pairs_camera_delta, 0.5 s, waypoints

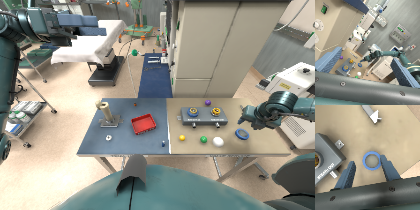R 412 89 551, 18 44 88, 88 33 -34, 54. L -159 -207 322, 98 -10 20, 22 37 -90, 110. Base. Head -9 46. Camera 536, 0 -70 -72

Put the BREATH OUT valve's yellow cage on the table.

R: position x=-83 y=-79 z=+28 rotation rx=-0.7 ry=-9.8 rz=-9.8 | L: position x=+0 y=+0 z=+0 | base forward=+0 left=+0 turn_left=+0.0
